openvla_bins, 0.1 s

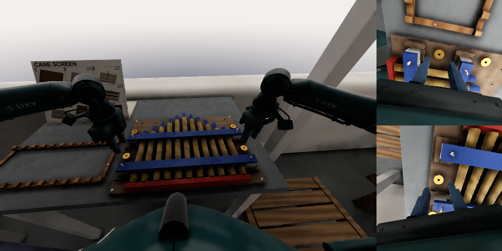R 227 44 468, -1 75 66, -90 29 -34, 38. L -240 69 442, 0 75 66, -2 -66 75, 38. Base. Head -4 42. Camera 426, 0 -74 -67

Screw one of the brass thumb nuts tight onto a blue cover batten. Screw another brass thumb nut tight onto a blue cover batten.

128 136 136 128 128 128 88 128 136 135 130 128 128 88 128 128 128 128 128
